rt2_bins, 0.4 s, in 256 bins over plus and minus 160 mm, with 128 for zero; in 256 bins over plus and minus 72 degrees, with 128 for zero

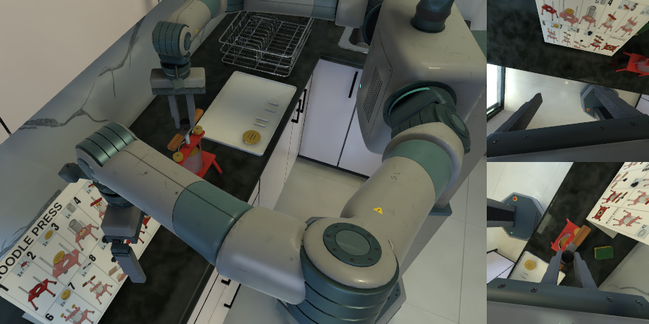R 598 6 1149, 0 0 -100, 100 10 0, 28. L 600 413 1230, 0 0 -100, 0 -100 0, 128. Camera 397 749 1891, 3 -64 -77, -100 -6 0

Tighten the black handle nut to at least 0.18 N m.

0 128 128 128 128 128 128 169 128 128 128 128 128 128 0
